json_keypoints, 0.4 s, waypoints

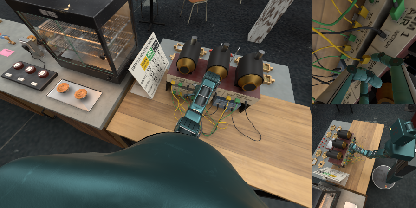R 647 -87 165, 65 -1 -76, 76 -3 65, 43, tips 0 30 106, 26 15 152, -25 15 152. Base. Head 19 60. Camera 93 22 852, 47 16 -87, 33 -94 0
{"arm": {"points": [568.4, -86.3, 256.2, 622.9, -86.0, 144.8, 670.3, -87.9, 185.6], "thumb": [0.0, 29.7, 106.4], "index": [25.8, 14.9, 151.9], "middle": [-25.4, 14.6, 152.2]}, "base": [0.0, 0.0, 0.000], "head": [0.334, 1.052]}

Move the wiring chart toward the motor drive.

{"arm": {"points": [547.3, -25.3, 279.2, 608.8, -37.3, 172.2, 651.2, -50.3, 216.3], "thumb": [0.0, 29.7, 105.5], "index": [25.6, 14.9, 151.9], "middle": [-25.0, 15.0, 152.3]}}
